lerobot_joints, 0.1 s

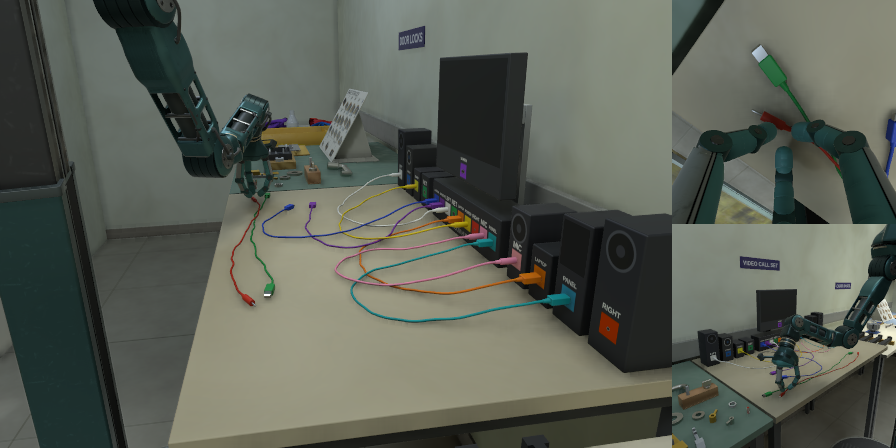R joints -53 25 89 24 -82 144, 338 415 884, 0 0 -100, 3 -100 0, 19, tips 0 -17 153, 15 9 153, -15 9 152. Torso joints 695. Base. Camera 42 -922 1210, 36 88 -30, 92 -38 -3
{"j1.pos": -52.8, "j2.pos": 25.3, "j3.pos": 89.0, "j4.pos": 24.3, "j5.pos": -81.9, "j6.pos": 144.5, "grip.pos": 13, "thumb_x.pos": 0.0, "thumb_y.pos": -17.4, "thumb_z.pos": 152.8, "index_x.pos": 15.3, "index_y.pos": 8.8, "index_z.pos": 152.5, "middle_x.pos": -15.4, "middle_y.pos": 8.9, "middle_z.pos": 152.1, "t1.pos": 695.5, "forward.pos": 0.0, "left.pos": 0.0, "turn_left.pos": 0.0}

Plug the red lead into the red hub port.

{"j1.pos": -52.8, "j2.pos": 25.3, "j3.pos": 88.5, "j4.pos": 24.3, "j5.pos": -81.5, "j6.pos": 144.3, "grip.pos": 13, "thumb_x.pos": 0.0, "thumb_y.pos": -17.4, "thumb_z.pos": 152.8, "index_x.pos": 15.5, "index_y.pos": 8.9, "index_z.pos": 153.2, "middle_x.pos": -15.4, "middle_y.pos": 8.6, "middle_z.pos": 152.1, "t1.pos": 695.5, "forward.pos": 0.0, "left.pos": 0.0, "turn_left.pos": 0.0}
